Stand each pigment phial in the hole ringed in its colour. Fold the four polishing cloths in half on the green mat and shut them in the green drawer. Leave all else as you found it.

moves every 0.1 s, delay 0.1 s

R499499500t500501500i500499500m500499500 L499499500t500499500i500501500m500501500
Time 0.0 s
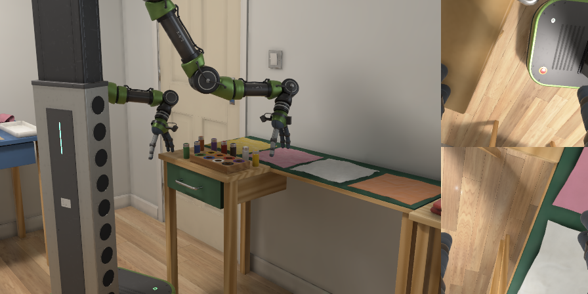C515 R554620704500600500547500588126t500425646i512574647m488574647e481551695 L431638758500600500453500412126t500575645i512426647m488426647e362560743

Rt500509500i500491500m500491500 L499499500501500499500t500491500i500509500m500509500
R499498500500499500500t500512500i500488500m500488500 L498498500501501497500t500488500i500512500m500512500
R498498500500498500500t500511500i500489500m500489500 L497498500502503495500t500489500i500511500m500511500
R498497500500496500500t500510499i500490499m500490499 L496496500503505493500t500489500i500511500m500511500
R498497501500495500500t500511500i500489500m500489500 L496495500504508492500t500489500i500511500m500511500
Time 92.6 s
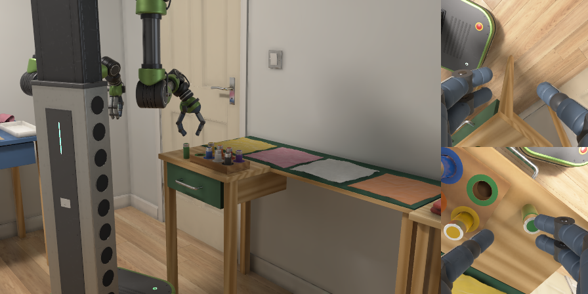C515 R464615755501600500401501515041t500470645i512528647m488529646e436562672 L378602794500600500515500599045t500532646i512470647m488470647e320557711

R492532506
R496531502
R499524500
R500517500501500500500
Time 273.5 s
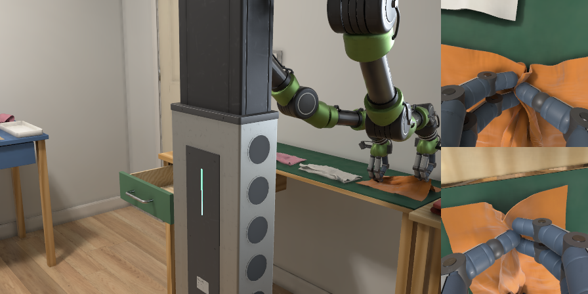C515 R672630639499600499421499439000t500497640i512506643m488507644e607564559 L644641674499600499575501566000t500510641i512495642m488500644e557562624

R501492500 L498492500i500510496m500522488
R501489500 L498487500t500479489
R501487500 L499483500i500510496m500523487
R501485501 L500480500501500500500t500480489
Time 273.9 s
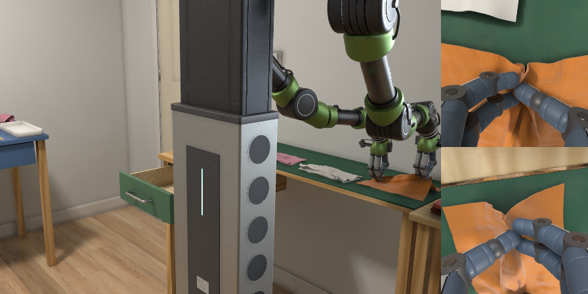C515 R672627640499600499421499439000t500497640i512506643m488507644e608564559 L644639674499600499575502566000t500508641i512496642m488500645e556562623

R502485502 L500479501
R502486502 L501479501t500479488i500510495
R502486502 L501479502
R503485502 L502479502
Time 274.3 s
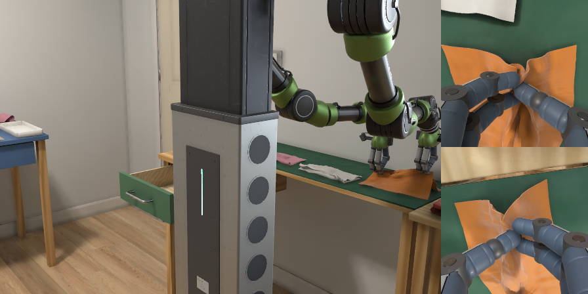C515 R673623641499600499421499439000t500497640i512506643m488507644e608563560 L644633674499600500575501566000t500508641i512497642m488501646e556563623

R503485502 L502479502
R503485502 L503479502
R503485503 L503480502
R504485503 L504479503
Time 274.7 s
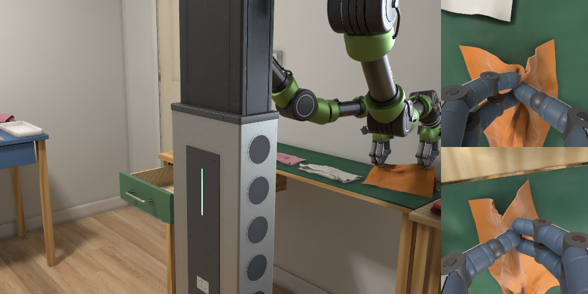C515 R674619641499600500421499439000t500497640i512506643m488507644e609562561 L645626675499600500575501566000t500508641i512497642m488501646e556563623

R504486503 L504480503
R504486503 L505479504
R504486503 L505480504
R504486503 L505480504500500499500
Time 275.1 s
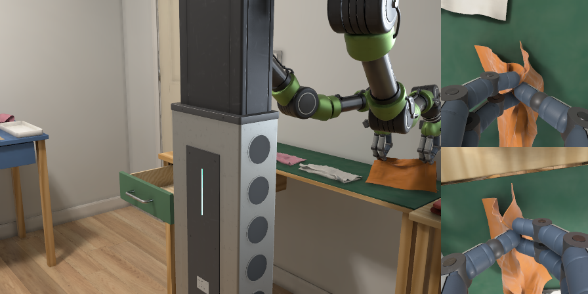C515 R676614643499600499421499439000t500497640i512506643m488507644e610560562 L647620676499600500575501566000t500508641i512497642m488501646e557561624

R504486503 L504480504
R504487503501500499500 L504480503
R504487503 L504482503
R503488502 L503484503501500500500
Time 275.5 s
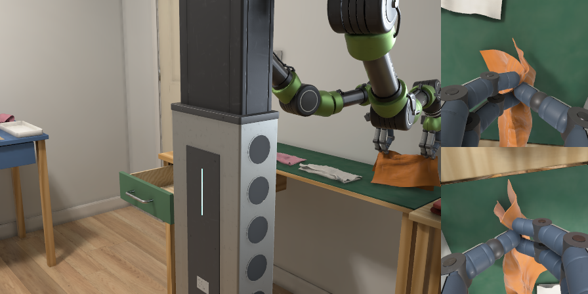C515 R677610644500600500421500439000t500497640i512506643m488507644e611558564 L649614678500600500575501566000t500508641i512497642m488501646e559560625

R503490502 L502487502
R502493501 L502490502
L501493500
R500497500
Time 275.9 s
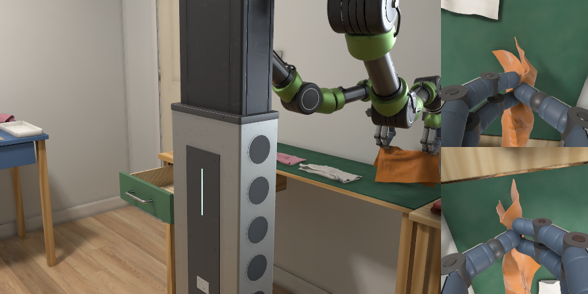C515 R678608645500600500421500439000t500497640i512506643m488507644e612557564 L650611679499600500575500566000t500508641i512497642m488501646e560558626

hold
L499498499
hold
hold
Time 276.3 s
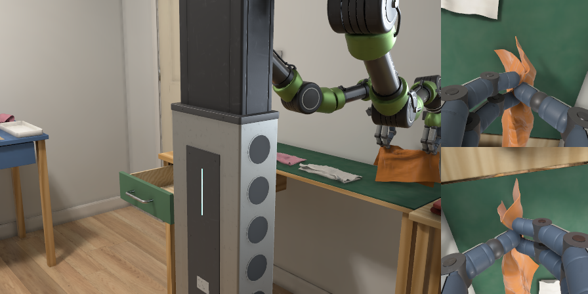C515 R679607645500600500421500439000t500497640i512506643m488507644e612557565 L650610679499600500575500566000t500508641i512497642m488501646e560558626

hold
hold
hold
hold
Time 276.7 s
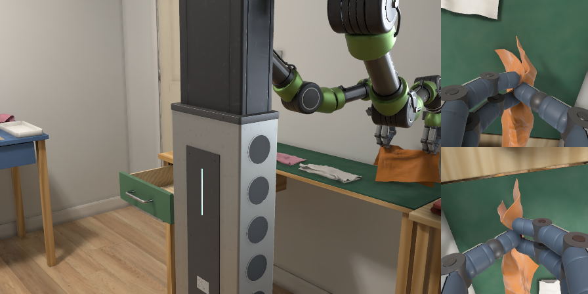C515 R679607645500600500421500439000t500497640i512506643m488507644e612557565 L650610679499600500575500566000t500508641i512497642m488501646e560558626

hold
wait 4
R499498499 L500497500
R500497500 L500495501
R501495501 L502491502
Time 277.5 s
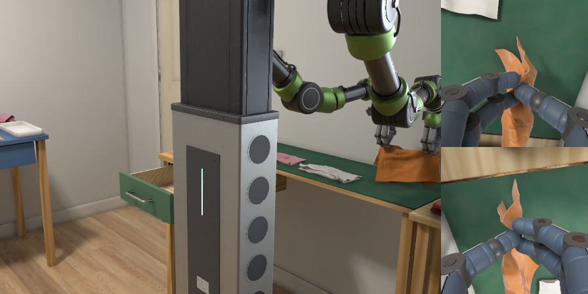C515 R679607645500600500421500439000t500497640i512506643m488507644e612557565 L650610679499600500575500566000t500508641i512497642m488501646e560558626

R502494502 L503489502
R503493502 L504487503
R503492502 L504487503
R503492502500499500500 L504486503
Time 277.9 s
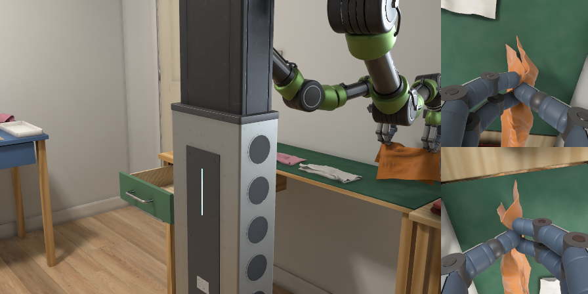C515 R680606646500600500421500439000t500497640i512506643m488507644e613556565 L651607680499600500575500566000t500508641i512497642m488500646e561556626

R503493502 L503486503499500499500
R502493502 L503488502
R502494501 L502491502
L501494501
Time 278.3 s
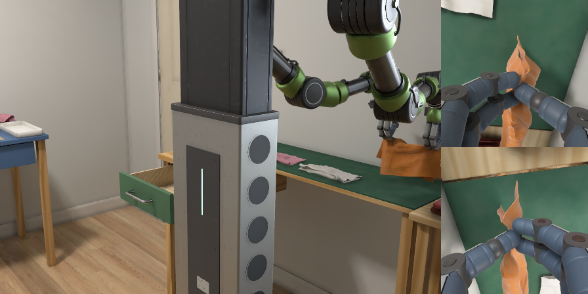C515 R681604647500600500422500438000t500497640i512506643m488507644e614554566 L653603681500600500575500566000t500508641i512497642m488501646e563554628

R500498500
hold
R499501499 L498500499
R498503499 L498503498
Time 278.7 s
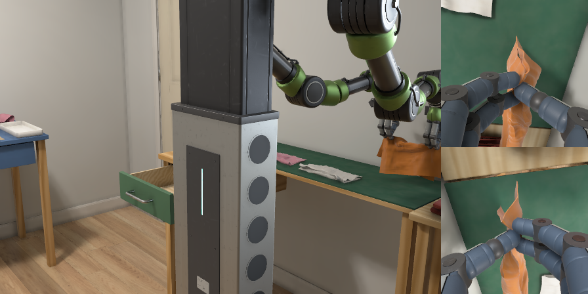C515 R681603647500600500422500438000t500497640i512506643m488507644e615553567 L653602681500600500575500566000t500508641i512497642m488501646e563553628

R497506498 L497506498
R497509497 L497509497
R497512497 L496511496
R496514496 L495513496
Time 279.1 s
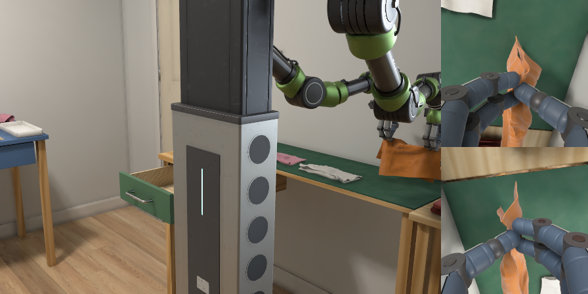C515 R681606647500600500422500438000t500497640i512506643m488507644e614554567 L652604681500600499575500566000t500508641i512497642m488501646e563554628

R495516496 L494515495
R493517495500500499500 L492517494501500499500
R492518494501500498500 L490517492502500498500
R490518492502500497500 L489517491503500497500
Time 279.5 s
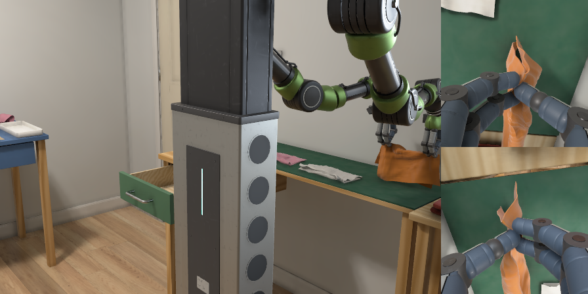C515 R679611646500600500422500438000t500497640i512506643m488507644e613556565 L651609680501600500575500566000t500508641i512497642m488501646e561556627

R490517491504500496500 L488516490504501496500
R488516489504500495500 L487515489504501496500
R487515488504500495500 L486514488504500495500
R486513488504500496500 L486514488503500495500
